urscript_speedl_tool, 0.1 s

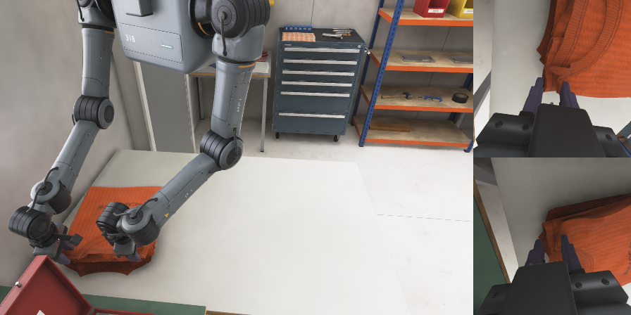R -516 774 584, -1 96 27, -5 -27 96, 31. L -308 774 595, -1 96 27, -5 -27 96, 32. Base. Camera 869, 0 58 81, 100 0 0

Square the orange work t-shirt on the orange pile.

speedl(in_tool([-0.002, -0.046, -0.024, 0.29, -0.01, 0.00]), a=5) # right
rq_move(170) # right
speedl(in_tool([-0.008, -0.056, -0.022, 0.32, 0.02, -0.08]), a=5) # left
rq_move(170) # left
set_base([0.000, 0.000, 0.00])
